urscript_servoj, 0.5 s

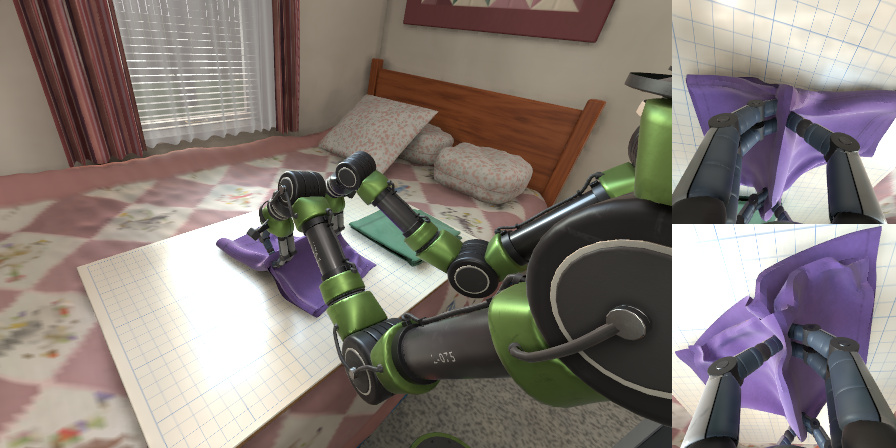R joints -15 27 94 -12 -79 -165, 662 -85 103, 4 0 -100, -100 3 -4, 0, tips 0 -7 141, 12 9 144, -12 9 145. L joints -15 26 95 -14 -81 -161, 656 92 103, 4 0 -100, 99 11 4, 0, tips 0 6 141, 12 -9 145, -12 -9 144. Torso joints 472. Base. Camera 133 470 614, 56 -63 -53, -70 -70 9
servoj([-0.2684, 0.4665, 1.6330, -0.2027, -1.3801, -2.8772]) # right
rq_move(255) # right
set_thumb([0.000, -0.007, 0.141]) # right
set_index([0.012, 0.009, 0.144]) # right
set_middle([-0.012, 0.009, 0.145]) # right
servoj([-0.2687, 0.4538, 1.6547, -0.2473, -1.4078, -2.8134]) # left
rq_move(255) # left
set_thumb([0.000, 0.006, 0.141]) # left
set_index([0.012, -0.009, 0.145]) # left
set_middle([-0.012, -0.009, 0.144]) # left
set_torso([0.472])
set_base([0.000, 0.000, 0.0000])

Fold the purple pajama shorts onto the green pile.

servoj([-0.2699, 0.4845, 1.6613, -0.2083, -1.4206, -2.8803]) # right
set_thumb([0.000, 0.015, 0.127]) # right
set_index([0.012, -0.011, 0.134]) # right
set_middle([-0.012, -0.011, 0.134]) # right
servoj([-0.2702, 0.4725, 1.6830, -0.2516, -1.4495, -2.8265]) # left
rq_move(254) # left
set_thumb([0.000, -0.015, 0.127]) # left
set_index([0.012, 0.011, 0.134]) # left
set_middle([-0.012, 0.010, 0.134]) # left
set_base([0.000, 0.000, -0.0005])
